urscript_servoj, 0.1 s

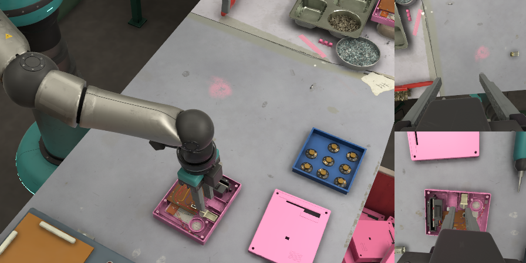R joints 82 26 -98 50 -87 71 -152, 561 -192 50, 9 6 -99, -8 -99 -7, 20. L joints 91 55 -81 102 -87 99 -133, 411 228 204, 0 0 -100, 0 -100 0, 80. Torso joints 187. Camera 790 -666 951, -28 54 -79, 88 48 1
servoj([1.4309, 0.4616, -1.7064, 0.8660, -1.5172, 1.2372, -2.6526]) # right
rq_move(191) # right
servoj([1.5869, 0.9604, -1.4137, 1.7738, -1.5266, 1.7358, -2.3225]) # left
rq_move(0) # left
set_torso([0.187])

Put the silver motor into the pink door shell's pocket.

servoj([1.4918, 0.4959, -1.7425, 1.0960, -1.5327, 1.2794, -2.2384]) # right
rq_move(176) # right
servoj([1.5876, 0.9602, -1.4133, 1.7745, -1.5263, 1.7365, -2.3216]) # left
